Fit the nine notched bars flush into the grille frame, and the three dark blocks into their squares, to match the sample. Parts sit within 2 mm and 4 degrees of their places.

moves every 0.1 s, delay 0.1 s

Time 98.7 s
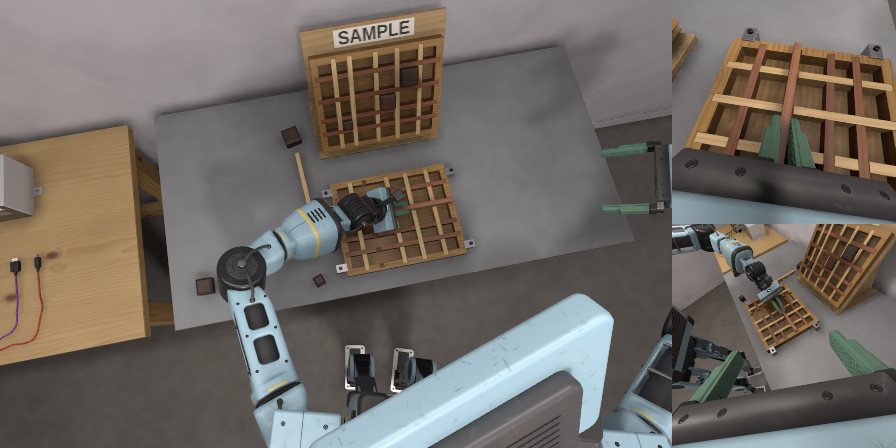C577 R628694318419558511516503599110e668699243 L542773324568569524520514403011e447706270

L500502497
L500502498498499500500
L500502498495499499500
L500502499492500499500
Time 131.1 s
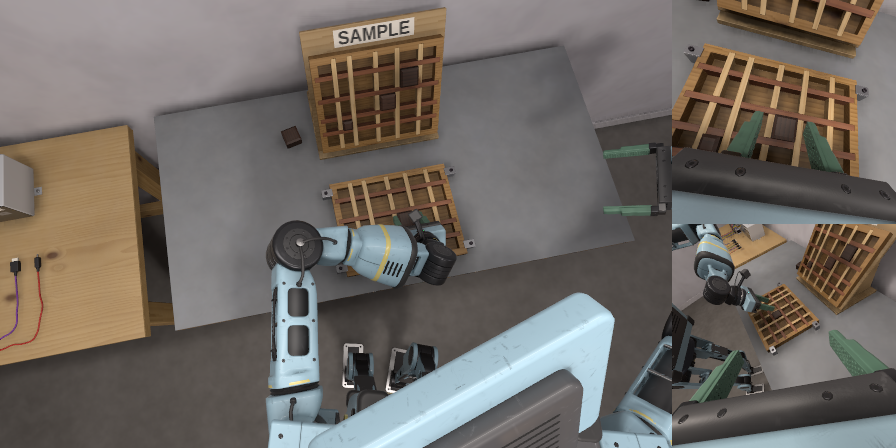C577 R630694316420558513519503598110e667699239 L542757315489575565599500517053e475691284

B508528450
B509530447
B508528450
B507523457
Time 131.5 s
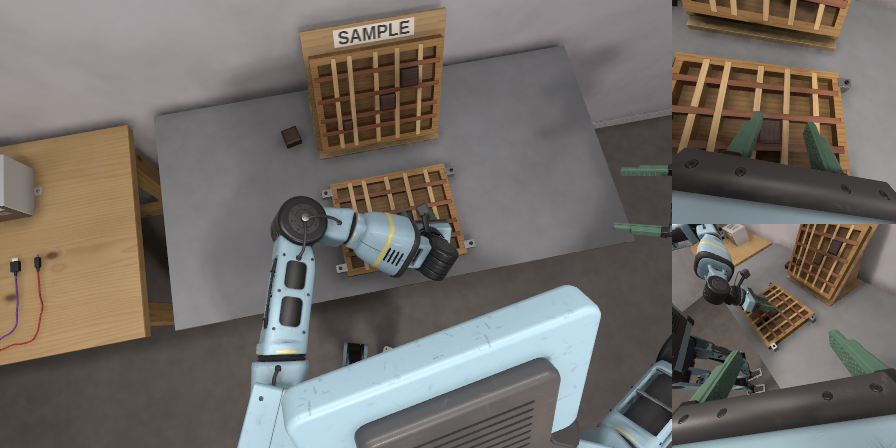C577 R636694306423558526534503594110e661699224 L548757318499575566600500502053e478691299

B505516469
B503508484
hold
hold
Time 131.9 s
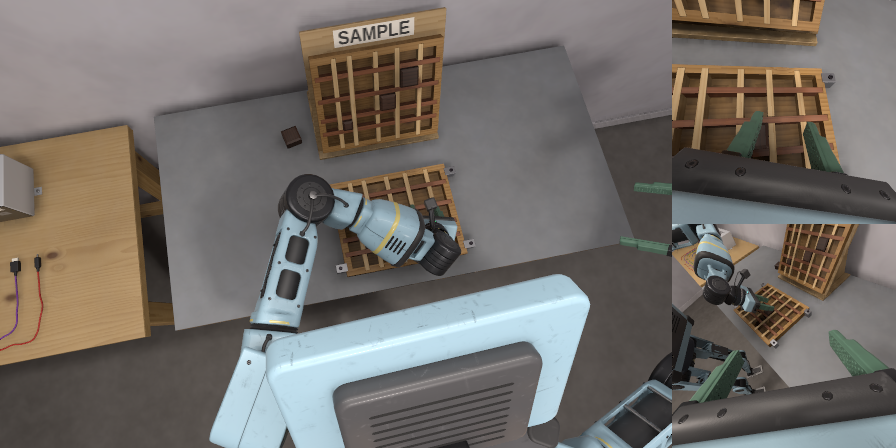C577 R638694301425558532541503591110e658699219 L552757320504575566600500494053e481691305

hold
hold
hold
hold
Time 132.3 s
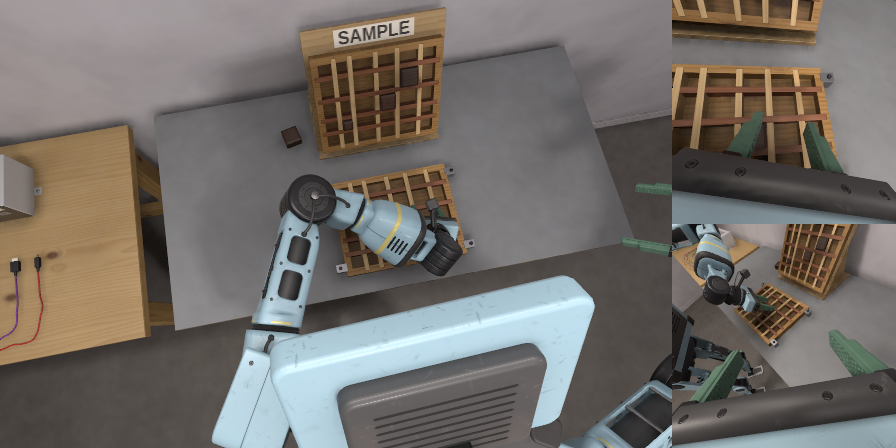C577 R639694301425558531541503591110e658699219 L553757320504575566600500494053e481691304

hold
L499500501500500500509
L493500504500502500500
L486499509499505500500
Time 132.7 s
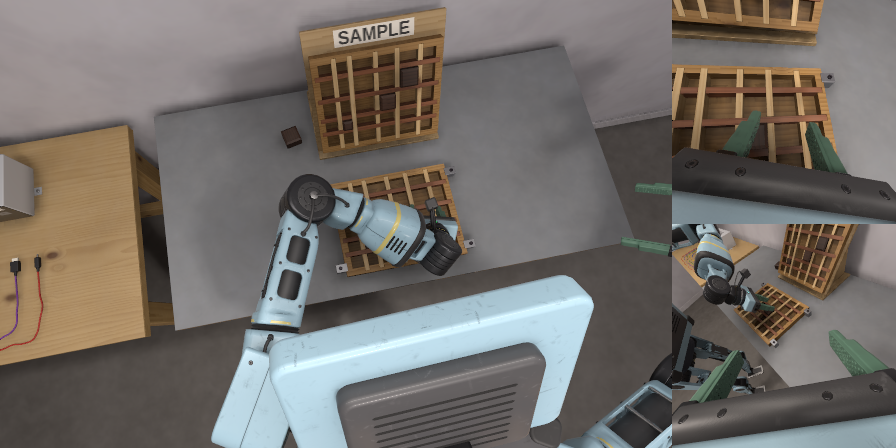C577 R639694301425558531541503591110e658699219 L551757320505575566600500493062e479691305

L474499516499509500500
L463500521499513500500
L455500522498515500500e436487499
L453500521498515501500e435485493
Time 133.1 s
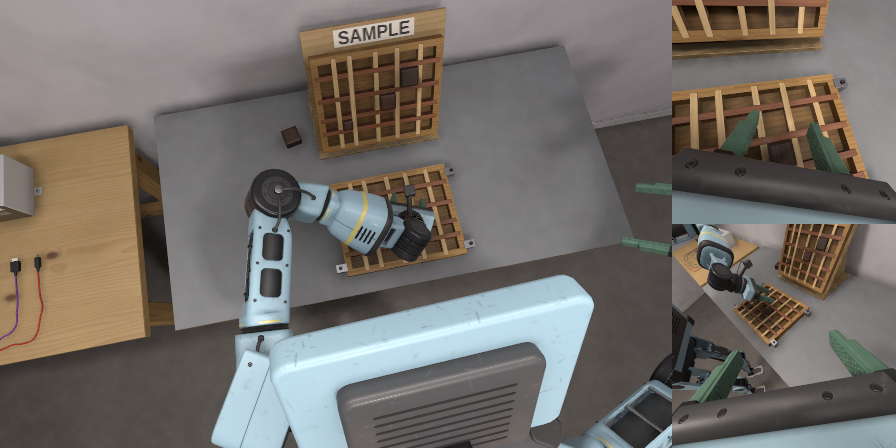C577 R639694301425558531541503591110e658699219 L534756330518577562596500472062e457687305

L452500520498515501500e436488487
L452500519498515501500e438490482
L452501518498515501500e442491478
L452500518499515500500e448490475
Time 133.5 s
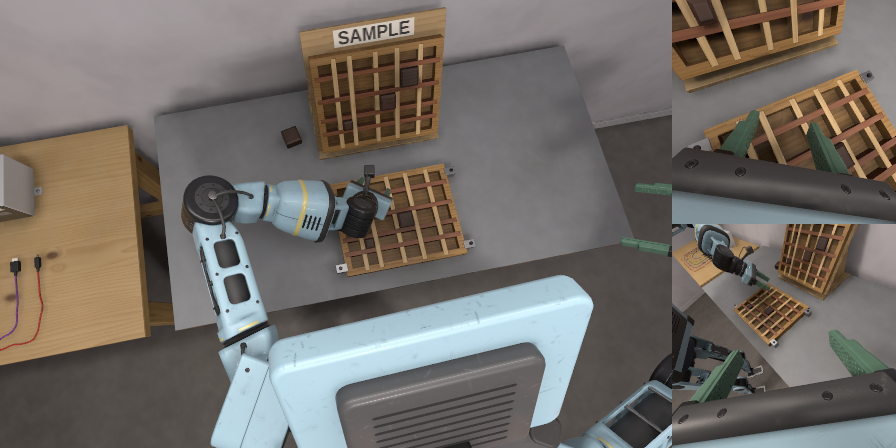C577 R639694301425558531541503591110e658699219 L515756337529578555588500453062e429682298

L452500520499515501500e454491473
L453501520498515501500e461497473
L458500520498514501500
L463502519499513501500
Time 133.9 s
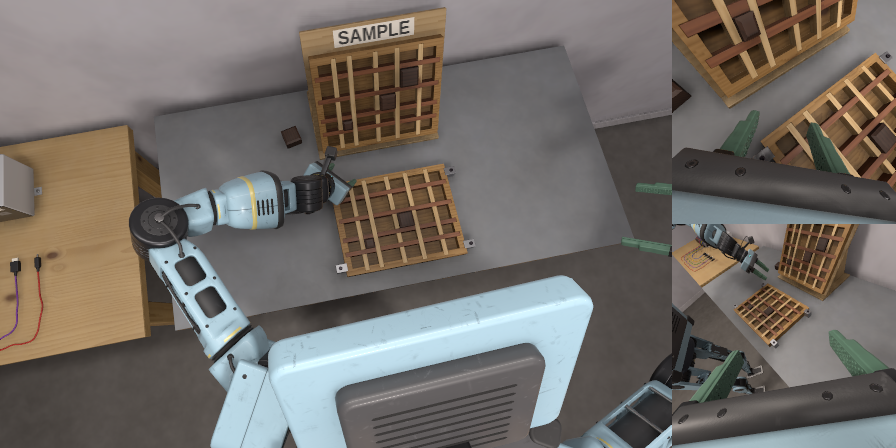C577 R639694301425558531541503591110e658699219 L494756345540579546576500435062e412679286

L468501520499512501500
L471501520499511501500
L474500520499510501500e494507495
L474501522499510501500e495515496
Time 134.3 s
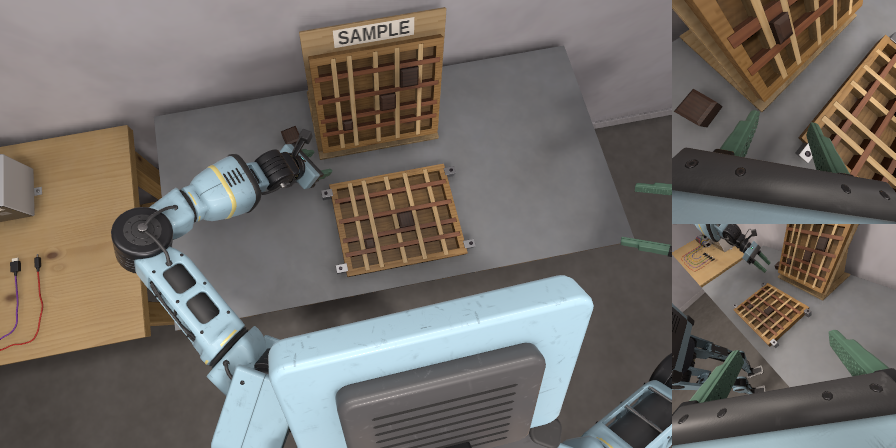C577 R639694301425558531541503591110e658699219 L481756354546580538565500424062e408679283

L474503526499512501500e500519500
L474503530500513501500e507519506
L477505531500512501500
L480505533500511501500
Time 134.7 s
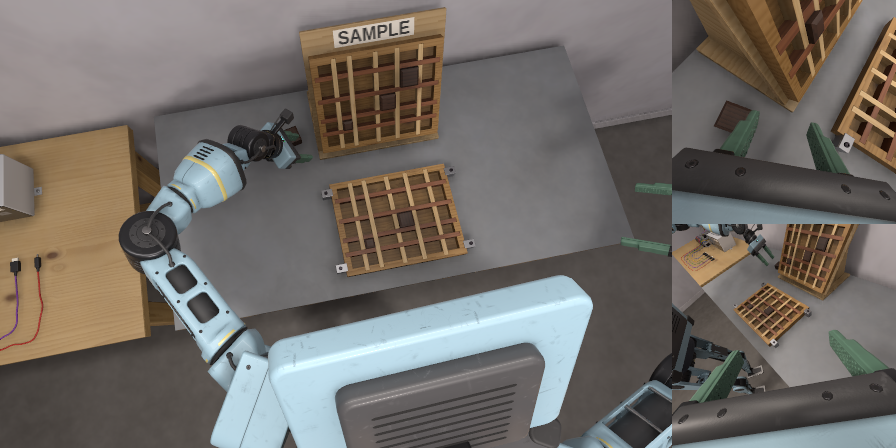C577 R639694301425558531541503591110e658699219 L469758367550581529551500414062e411687285

L483507533500511501500
L487510529500509500500
L490512523500506500500
L495513512
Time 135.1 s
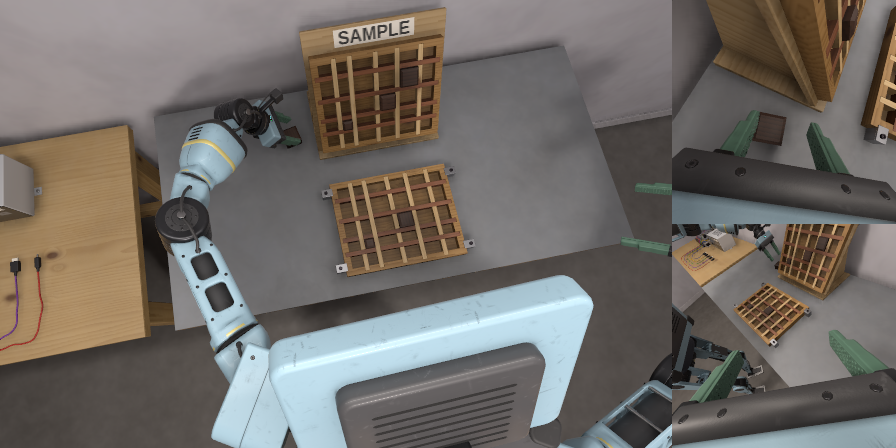C577 R639694301425558531541503591110e658699219 L462762379554582521538499408062e425694294

L498511504
L499506501501500501500
hold
hold
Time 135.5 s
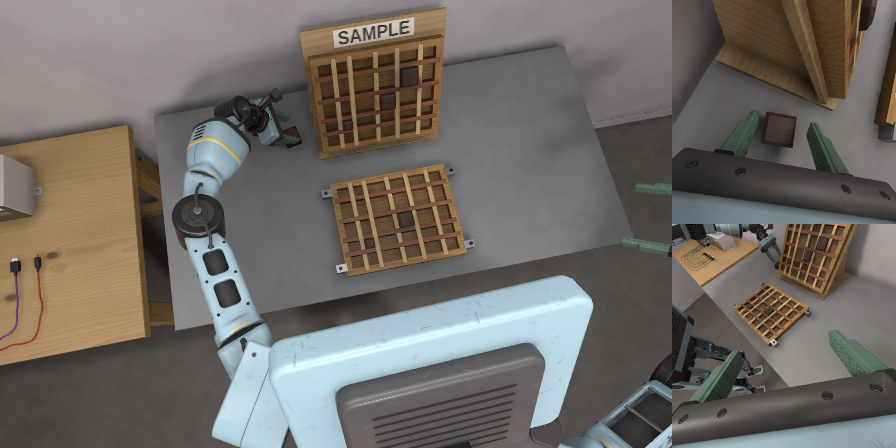C577 R639694301425558531541503591110e658699219 L462765380553582522538500407062e427696295

L500506501500499500500
L499511501501498500500
L500515501501498500500
L500516501
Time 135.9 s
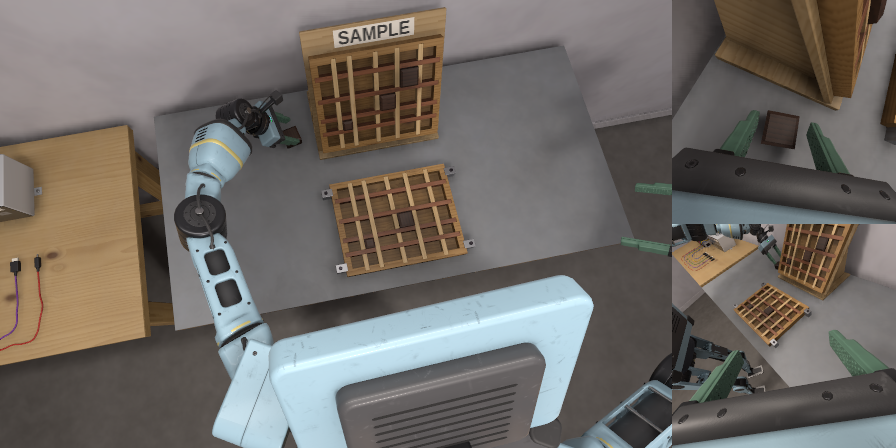C577 R639694301425558531541503591110e658699219 L462769380553582524540501408062e428698295

L501514500500499500500
L500508500
hold
L500501500
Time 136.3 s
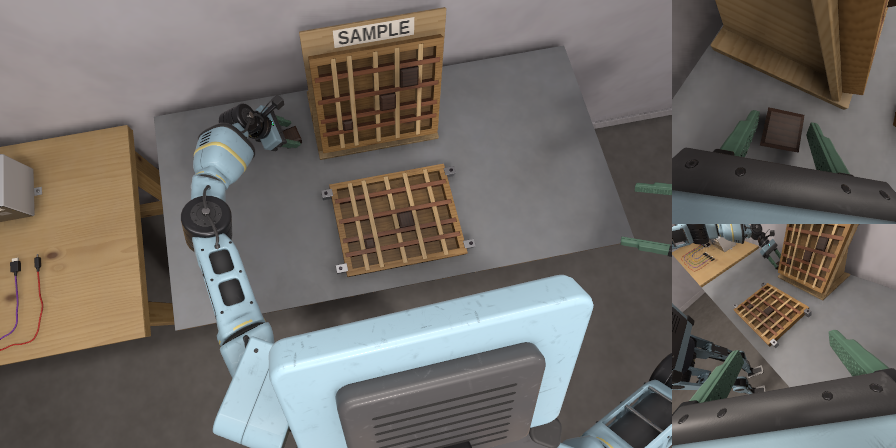C577 R639694301425558531541503591110e658699219 L462773380552582524540501409062e430701295

hold
hold
L500500500500500500460
L500500500500500500460
L499500500500500500460
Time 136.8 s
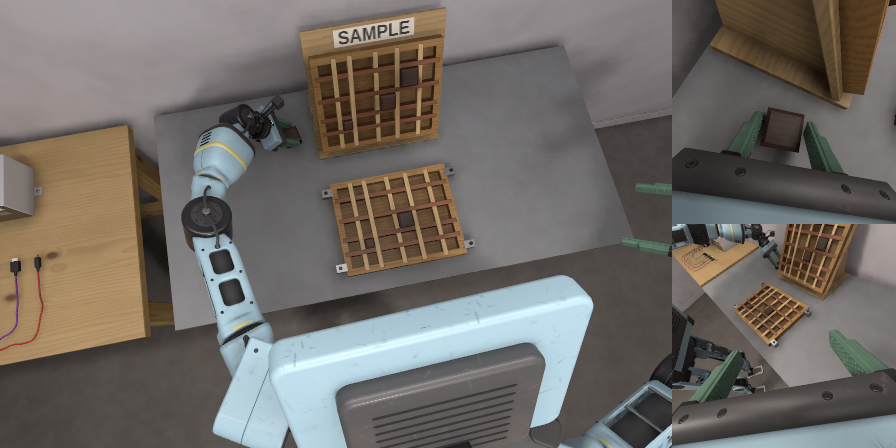C577 R639694301425558531541503591110e658699219 L462774380552582524540501409046e430701295

L500500500500500500490
L500498500500500500490
L500491500500500500490
L500481499
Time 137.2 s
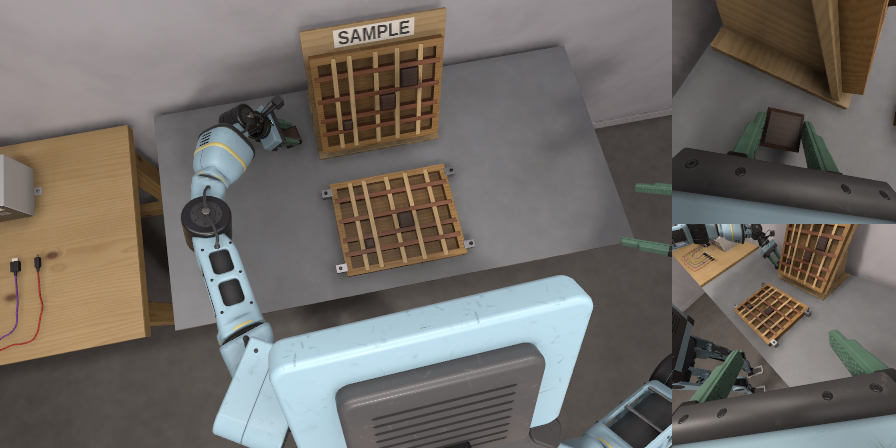C577 R639694301425558531541503591110e658699219 L462772380552582524541501409046e429700295

L501471490
L504465480500501500500
L508469469501502500500
L513479461
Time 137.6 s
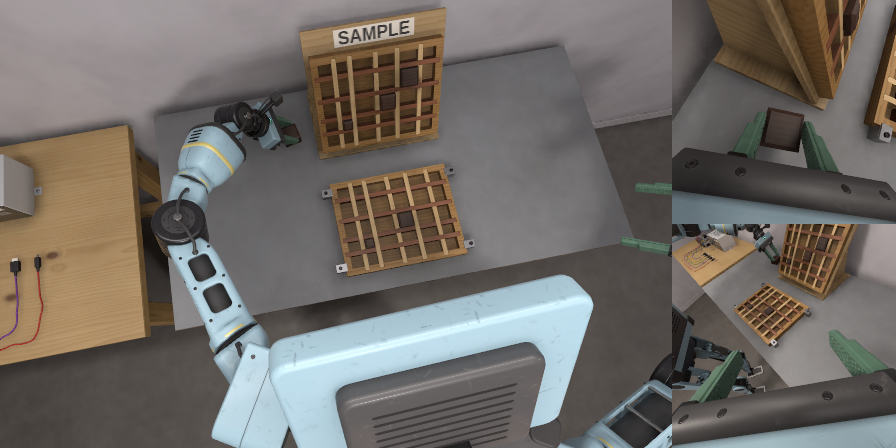C577 R639694301425558531541503591110e658699219 L464759372552582524539502408046e416690289

L519485456501502499500e471483478
L528488454501503499500
L536491456501504499500
L544494462502504498500
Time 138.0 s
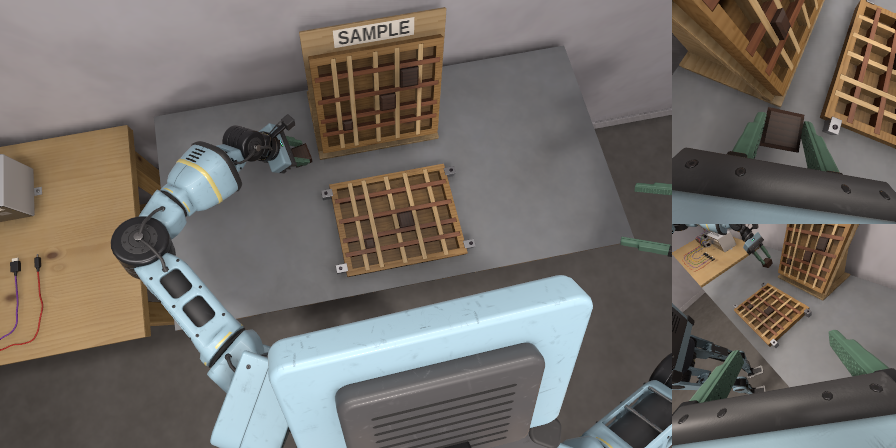C577 R639694301425558531541503591110e658699219 L476753353554581524536504407046e405684280

L549497470502504498500
L554498478502504499500
L557499484502503499500e524495522
L558500489502503499500e531495526
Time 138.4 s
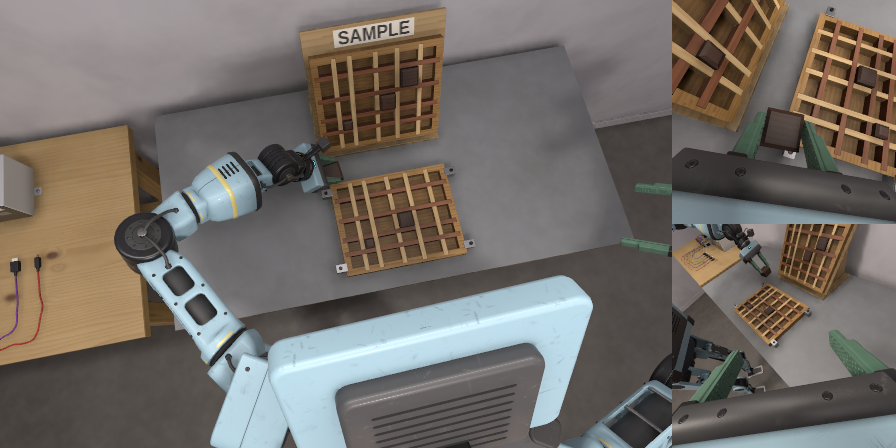C577 R639694301425558531541503591110e658699219 L500752343557579524531506405046e411683286

L558500493502503499500e535497526
L558501495502503499500e539500526
L558501496502503498500e542501524
L558504495502503498500e545503521
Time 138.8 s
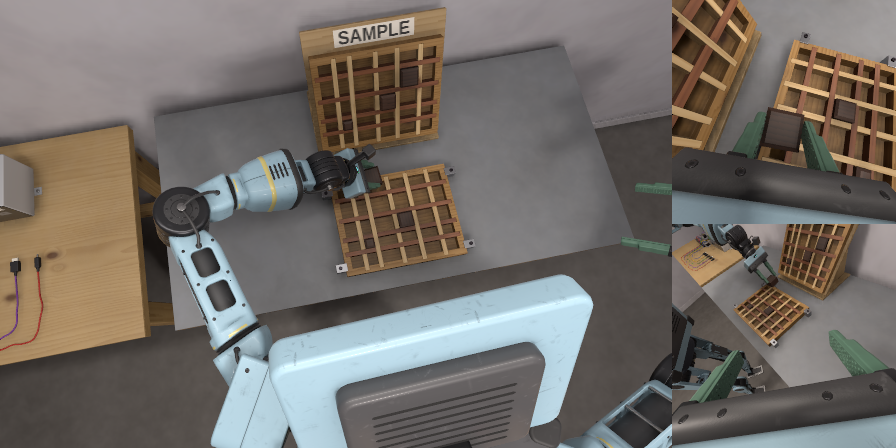C577 R639694301425558531541503591110e658699219 L526753341560577523526508404046e429683297

L557505493503503498500e545505518
L555508490503503499500e544508514
L547514488502503499500e540513511
L535516490
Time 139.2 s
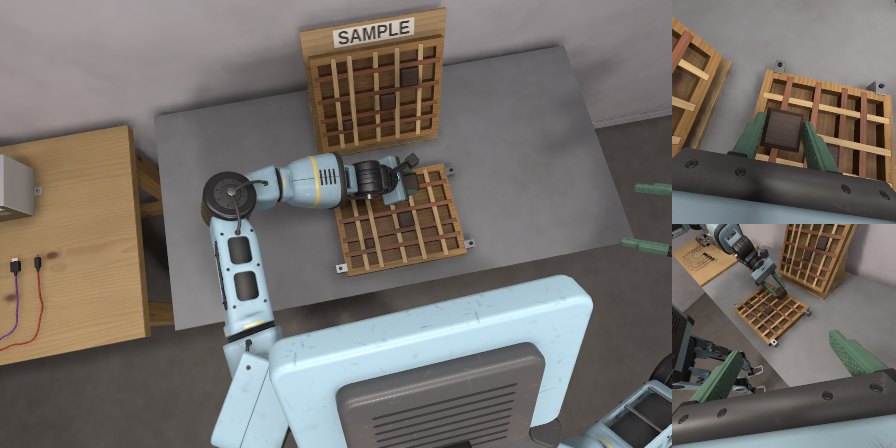C577 R639694301425558531541503591110e658699219 L550756337562575523522511403046e448686304

L519521492500501499500
L508516497
L501510500
hold
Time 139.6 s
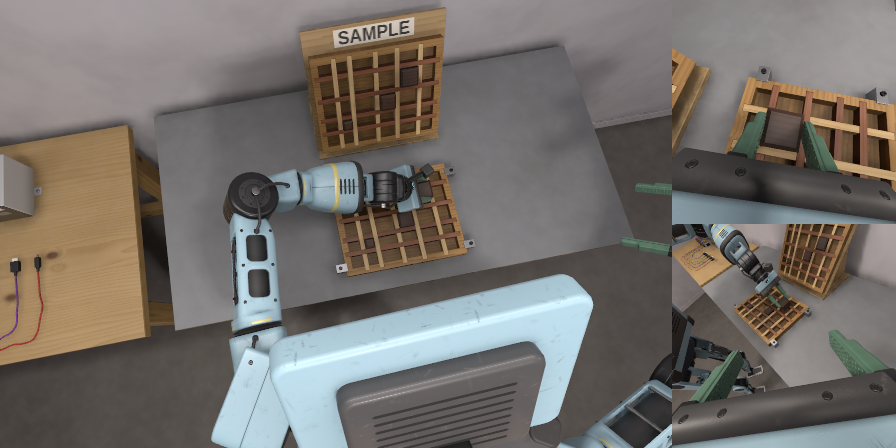C577 R639694301425558531541503591110e658699219 L555764335563574522521511403046e453691305

hold
L500500500
hold
L500502499
L501504497500501501500
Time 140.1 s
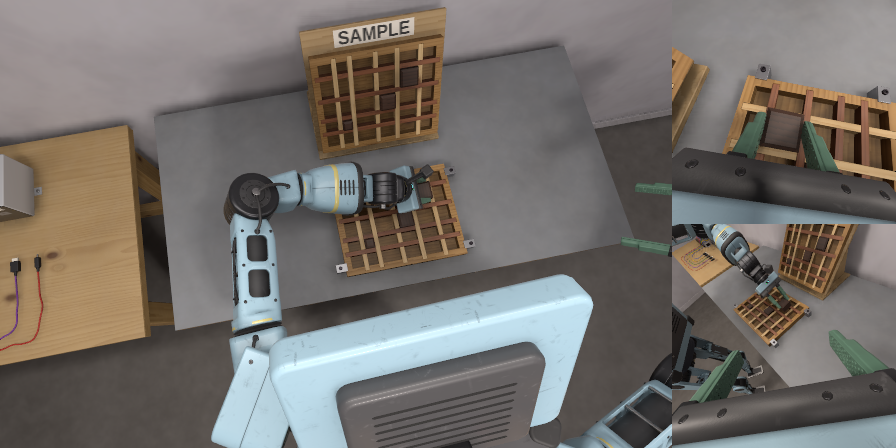C577 R639694301425558531541503591110e658699219 L555764335563574522521511403046e453692305

L502505496
L501505497
L499504498500501500500
L498502498
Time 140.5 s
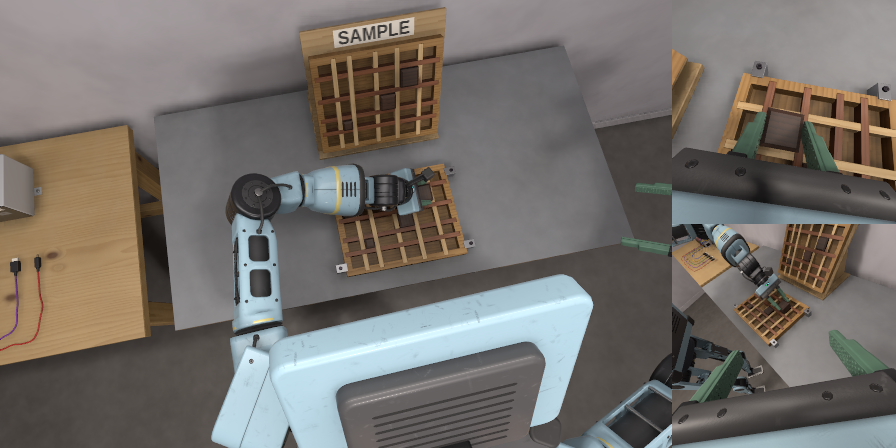C577 R639694301425558531541503591110e658699219 L556766333563575521520511403046e454693305

L498502498499500501500
L499503499495499504500
L499504500492499506500
L500505501492500506500e514492502
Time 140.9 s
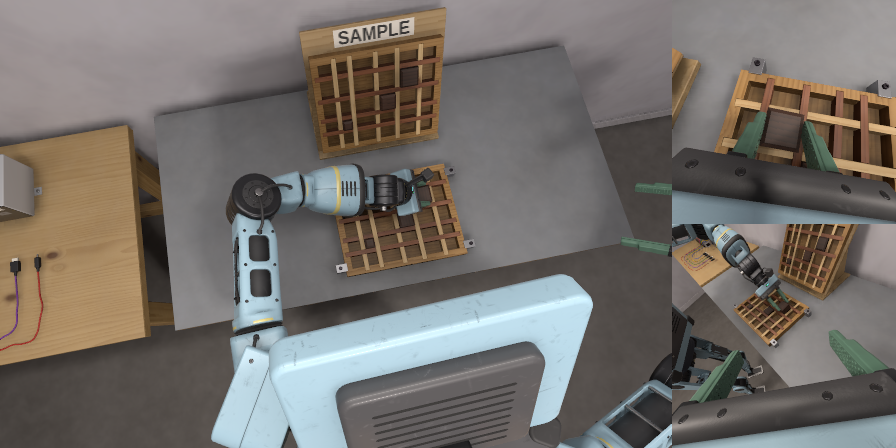C577 R639694301425558531541503591110e658699219 L556767333560578518520507402046e456691305

L500506501494500505500e512496501
L500507500496500503500e508501500
L500508500
L500507500499500501500
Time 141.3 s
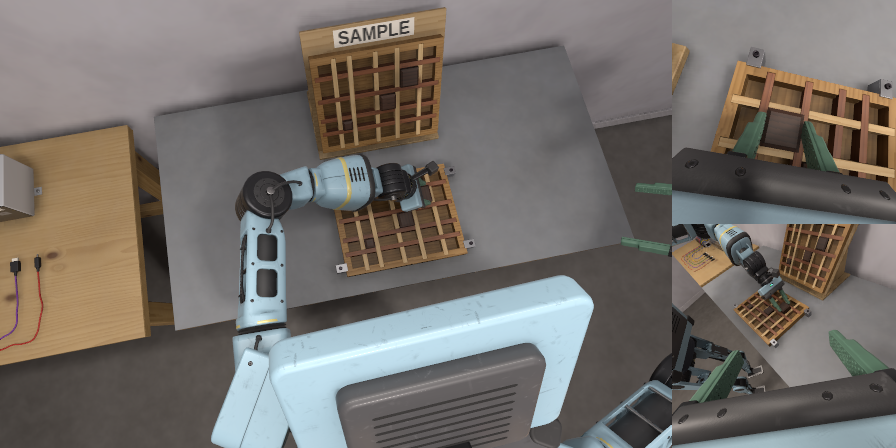C577 R639694301425558531541503591110e658699219 L556769334556582512520501402046e460691305

L499506500
L499504500
L499503500
L500502500
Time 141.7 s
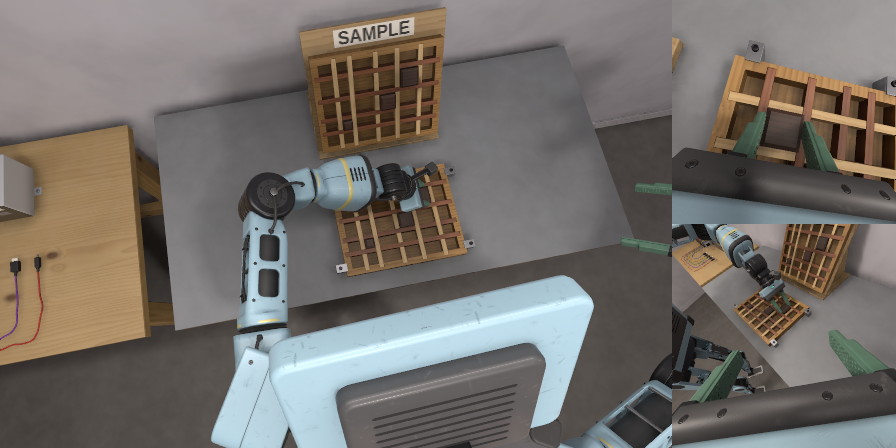C577 R639694301425558531541503591110e658699219 L556772334556582511520500402046e460692305

hold
hold
L500501500500500500518
hold
L500501500
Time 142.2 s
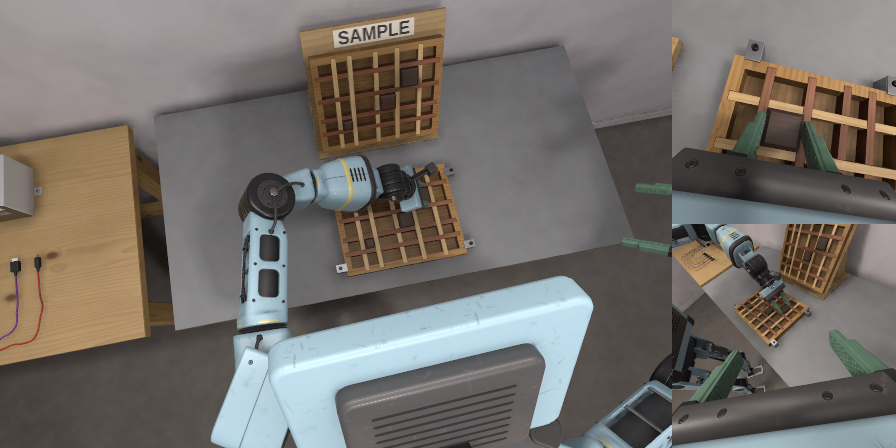C577 R639694301425558531541503591110e658699219 L556772334556582511520500402057e460693305

hold
L500499500
L500494500
L500486500
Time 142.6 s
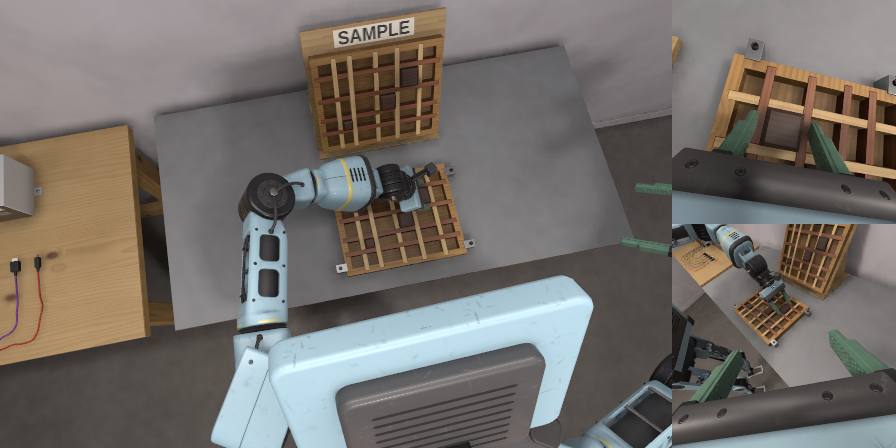C577 R639694301425558531541503591110e658699219 L556771334556582511520500402064e460692305

L498473497
L495462494
L490458489
L485462483500500501500
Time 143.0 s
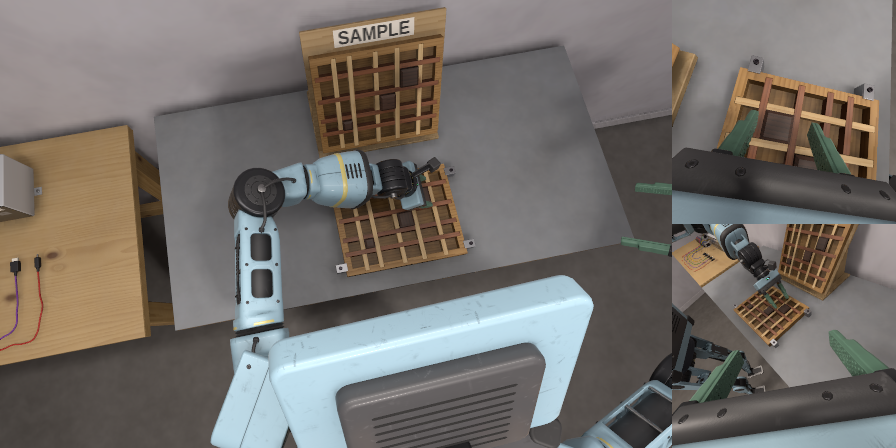C577 R639694301425558531541503591110e658699219 L554756331556582512520500402064e454683305

L480469476e475475495
L477477471e472480493
L478486472e474488493
L481494476
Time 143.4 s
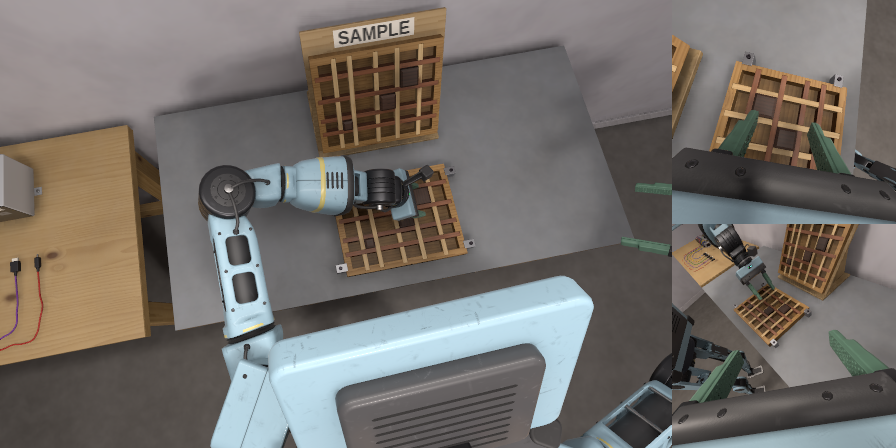C577 R639694301425558531541503591110e658699219 L545745319556582512520501402064e443675302

L487498483
L492499490
L496500496
hold
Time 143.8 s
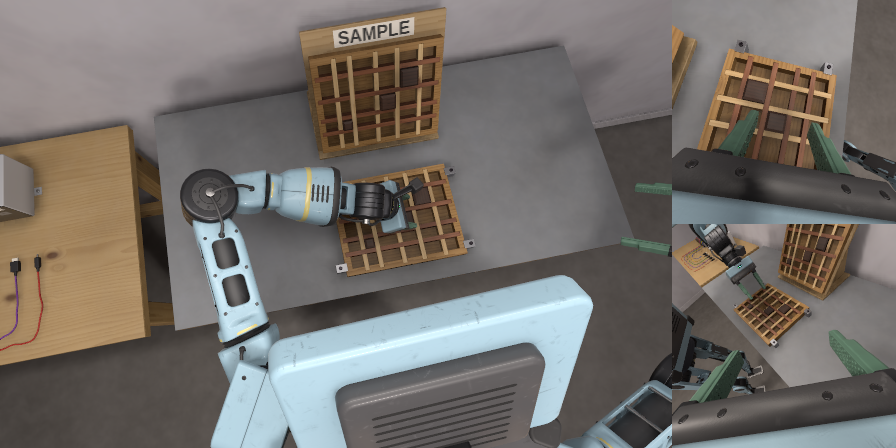C577 R639694301425558531541503591110e658699219 L541745314556582512520500402064e438674301

hold
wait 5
L500500499
hold
L500500500
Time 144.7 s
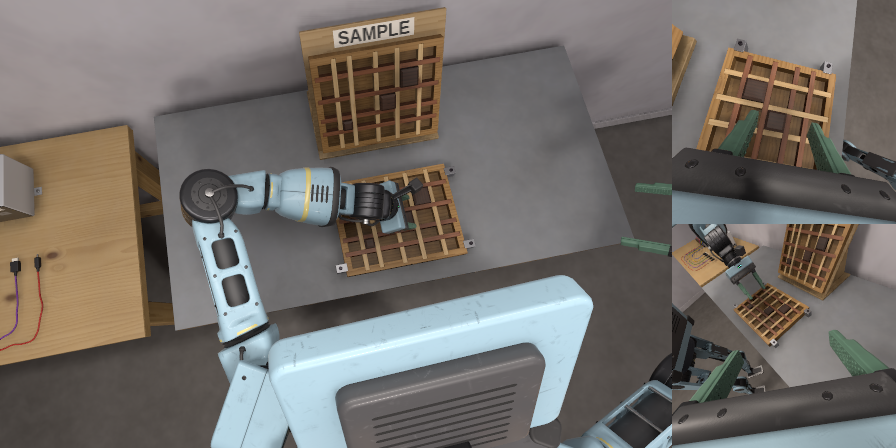C577 R639694301425558531541503591110e658699219 L541745314555582511520500402064e438674301

hold
hold
hold
hold
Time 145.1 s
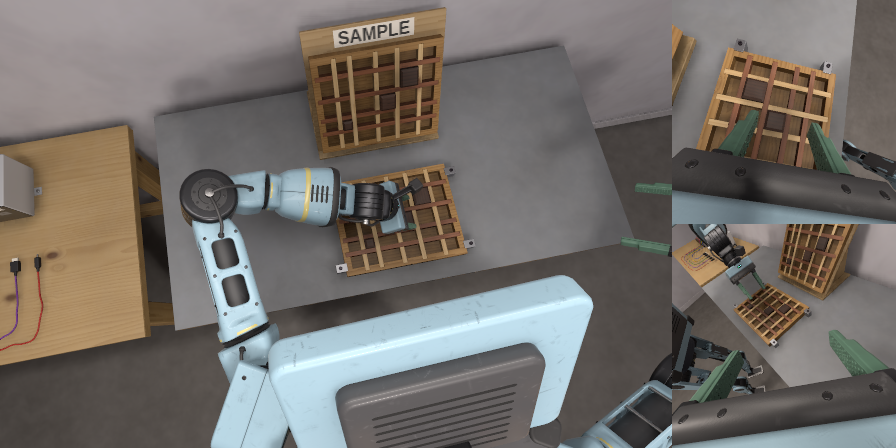C577 R639694301425558531541503591110e658699219 L541745314555582511520500402064e438675301

hold
hold
hold
hold
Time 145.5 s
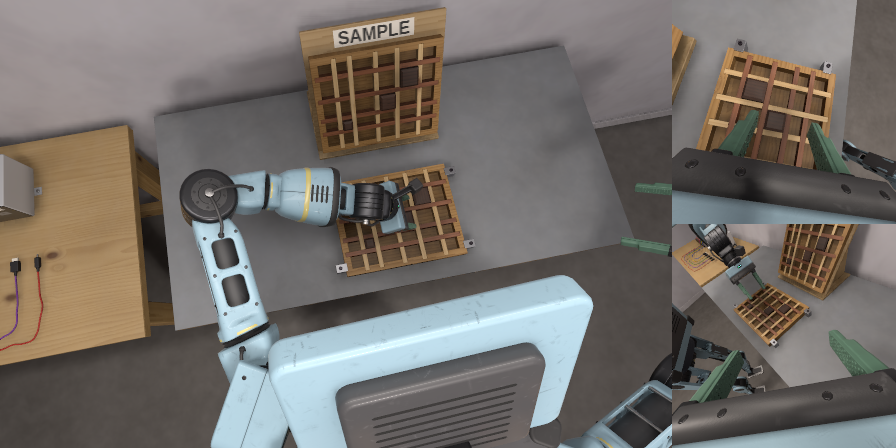C577 R639694301425558531541503591110e658699219 L541745314555582511520500402064e438675301

done
